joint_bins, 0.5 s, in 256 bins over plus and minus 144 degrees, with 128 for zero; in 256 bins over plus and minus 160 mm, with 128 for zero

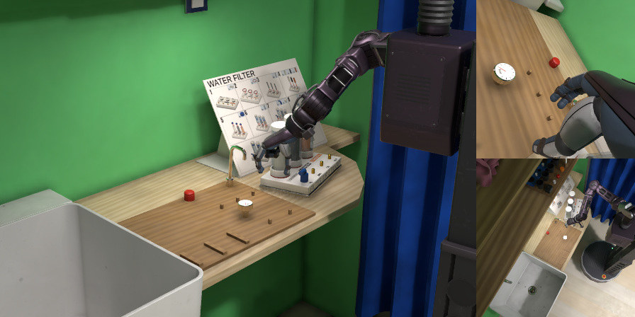R joints 82 36 -115 122 27 -61 85, 440 -33 107, 3 -1 -100, 91 41 2, 52, tips 12 7 105, 20 72 105, 5 71 105, -8 33 55, -18 33 50. Torso joints 720. Base. Camera -405 1247 733, 56 -75 -36, -80 -60 0

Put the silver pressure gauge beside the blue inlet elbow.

124 112 132 115 133 120 135 164 128 128 128 128 128 128 128 128 128 128 128 128 128 128 128 128 128 128 128
